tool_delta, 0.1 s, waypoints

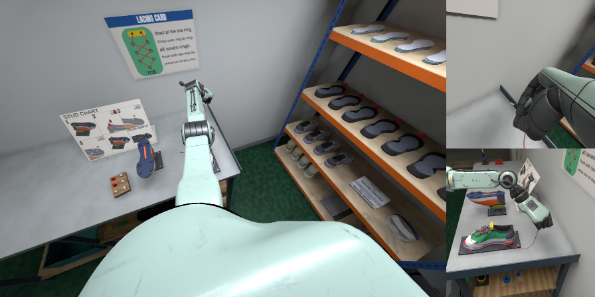R -145 636 842, -27 93 23, 64 0 77, 0, tips 22 46 129, 25 64 131, 8 54 75, -14 52 68. Base. Camera 822, 0 81 59, 100 0 0

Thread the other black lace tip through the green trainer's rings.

R473486494500499502500t503515490i503487492m500499500r500500500 B499500500
